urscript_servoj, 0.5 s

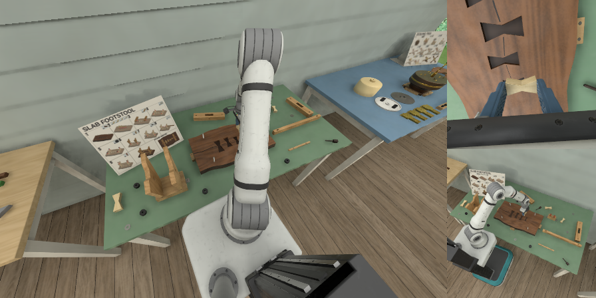R joints 30 37 107 0 35 -113, 513 -263 120, 1 -1 -100, 99 -13 1, 45. Torso joints 535. Base. Camera -12 117 777, 52 -27 -81, -46 -89 0
servoj([0.5260, 0.6529, 1.8603, 0.0002, 0.6174, -1.9711])
rq_move(151)
set_torso([0.535])
set_base([0.000, 0.000, 0.0000])

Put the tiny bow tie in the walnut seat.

servoj([0.5935, 0.6682, 1.8673, 0.0030, 0.5953, -2.1019])
rq_move(173)
set_base([0.000, 0.000, 0.0001])
